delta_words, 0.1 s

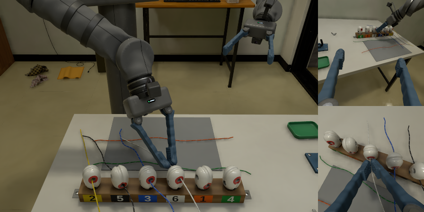R 18 452 429, 32 77 -56, -87 0 -50, 0. L 276 359 795, -46 27 -84, -88 0 48, 124. Camera 520, 0 57 82, 100 0 0

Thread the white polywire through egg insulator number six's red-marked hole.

R near 1 tipaway 0 close 1 L right 0
